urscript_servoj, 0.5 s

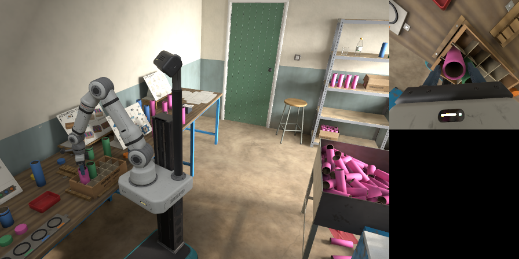R joints 68 21 130 0 29 -35, 212 -364 171, 1 -1 -100, -54 -84 0, 66. Torso joints 590. Base. Camera 837 917 1057, -73 -53 -43, -59 81 1
servoj([1.1782, 0.3716, 2.2642, 0.0080, 0.4981, -0.6107])
rq_move(102)
set_torso([0.590])
set_base([0.000, 0.000, 0.0000])

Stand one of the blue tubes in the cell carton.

servoj([1.1749, 0.3704, 2.0434, 0.0055, 0.7183, -0.6049])
rq_move(79)
set_base([0.000, 0.000, -0.0001])
